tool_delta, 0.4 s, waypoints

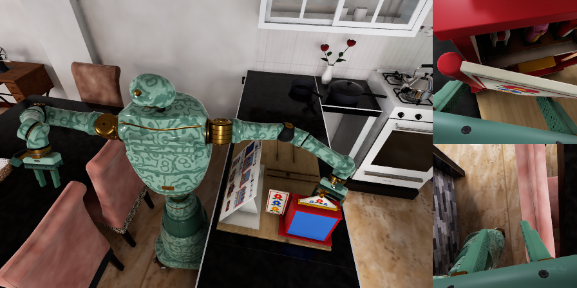R -629 706 551, -3 94 -33, -100 0 8, 46. L 480 941 599, -34 84 -43, -78 0 63, 98. Base. Camera 1071, 0 68 74, 100 1 0

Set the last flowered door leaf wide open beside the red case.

R500500500 L497500505500500500488 B500500500
